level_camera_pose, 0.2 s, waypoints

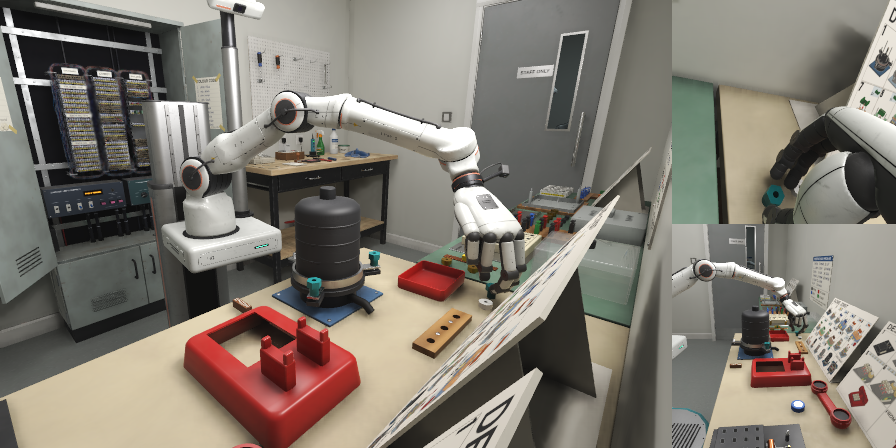R 332 317 669, 6 100 2, 19 1 -98, 32, tips 21 40 176, 34 93 178, 9 93 178, -14 58 89, -31 56 82. Base. Camera 361, 0 29 96, 100 -1 0
R583579417506600502519501402032t500500500i500500500m500500500r500500500l500500500 B500500500

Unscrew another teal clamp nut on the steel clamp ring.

R577573418500600500519500402033m500501500r500500503l501500503
